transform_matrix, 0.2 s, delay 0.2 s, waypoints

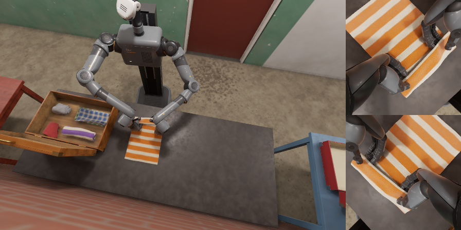R 500 8 797, -74 11 -67, 68 17 -72, 20, tips 17 28 124, 25 65 125, 6 65 124, -14 66 121. L 512 159 797, -75 -3 -66, -65 25 72, 18, tips 17 -29 124, 25 -63 125, 6 -63 125, -14 -66 122. Base. Camera 928 272 1999, -39 -1 -92, -8 100 3
right matrix: -0.032 0.677 -0.735 0.500 0.979 0.169 0.113 0.008 0.201 -0.716 -0.668 0.797; gripper: 0.020; thumb: 0.017 0.028 0.124; index: 0.025 0.065 0.125; middle: 0.006 0.065 0.124; ring: -0.014 0.066 0.121
left matrix: -0.149 -0.648 -0.747 0.512 -0.967 0.254 -0.028 0.159 0.208 0.718 -0.665 0.797; gripper: 0.018; thumb: 0.017 -0.029 0.124; index: 0.025 -0.063 0.125; middle: 0.006 -0.063 0.125; ring: -0.014 -0.066 0.122
base: 0.000 0.000 0.000

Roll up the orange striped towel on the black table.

right matrix: -0.032 0.677 -0.736 0.506 0.979 0.171 0.114 0.008 0.203 -0.716 -0.668 0.808; gripper: 0.037; thumb: 0.017 0.020 0.123; index: 0.025 0.074 0.124; middle: 0.006 0.075 0.124; ring: -0.015 0.074 0.121
left matrix: -0.149 -0.648 -0.747 0.518 -0.967 0.254 -0.027 0.158 0.208 0.718 -0.664 0.808; gripper: 0.037; thumb: 0.017 -0.019 0.124; index: 0.026 -0.073 0.125; middle: 0.006 -0.073 0.124; ring: -0.015 -0.074 0.121
base: 0.000 0.000 -0.001
